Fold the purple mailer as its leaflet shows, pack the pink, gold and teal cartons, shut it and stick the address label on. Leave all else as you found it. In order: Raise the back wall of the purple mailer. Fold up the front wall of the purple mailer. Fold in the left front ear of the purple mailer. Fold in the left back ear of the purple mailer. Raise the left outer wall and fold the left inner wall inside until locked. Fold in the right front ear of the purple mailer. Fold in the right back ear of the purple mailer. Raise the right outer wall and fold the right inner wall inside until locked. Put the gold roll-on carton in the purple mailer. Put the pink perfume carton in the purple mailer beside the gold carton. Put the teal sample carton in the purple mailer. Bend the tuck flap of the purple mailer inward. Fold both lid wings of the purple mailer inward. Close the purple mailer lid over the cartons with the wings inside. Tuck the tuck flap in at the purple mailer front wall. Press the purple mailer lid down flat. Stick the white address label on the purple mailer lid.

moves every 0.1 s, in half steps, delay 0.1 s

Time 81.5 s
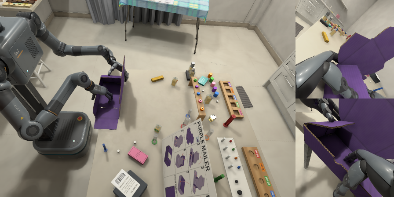C554 R438734419490599495598511516095t517492623i528600625m506608623r483596621e374696339 L462716455496513401402481502096t520511622i529393623m506391623r482394622e350711513

R498520499 L498512499502502487500
R501520498 L506510499502500491500
R508520499498498509500 L513510500
R518520499 L519510502504498495500
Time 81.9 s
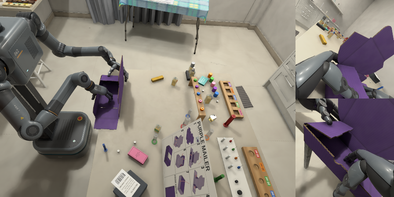C554 R438734419490599495598511516095t517492623i528600625m506607623r483596621e374696339 L461717455496514401400491502096t522511622i529394623m506392624r482394622e349712512

R527520498 L526512502504496495500t496497501i500502501m500501500
R531520495 L532514504504494495500
R532520497 L534514505504494495500
R531520495497500508500 L531512505505494494500
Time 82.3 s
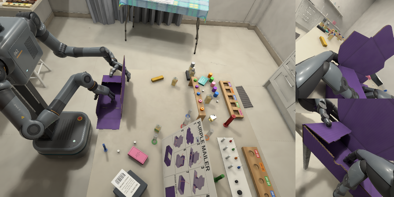C554 R443733419490599495598511517091t516492623i528596626m506603624r483596621e376695340 L466718456500515401400494499096t521513621i529396624m506392624r482394622e352712510

R525520496 L526512505t496494502i500503501m500502501
R520520497497500508500 L522510504502496497500m500503501
R515520496 L516510505502496497500t496487504i499508502m500508501
Lt496486504i499509502m500508501
